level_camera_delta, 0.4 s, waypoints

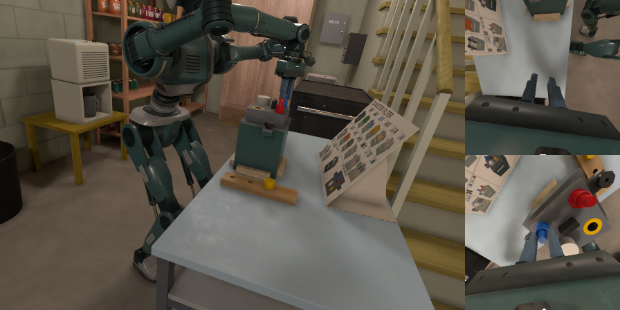R 212 167 983, 0 100 0, -74 0 -67, 22. L 244 117 1259, 5 98 -20, -85 15 51, 22. Base. Camera 433, 5 39 92, 99 -13 0

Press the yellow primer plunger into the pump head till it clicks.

R500488499500500500500 L500501500 B500500500
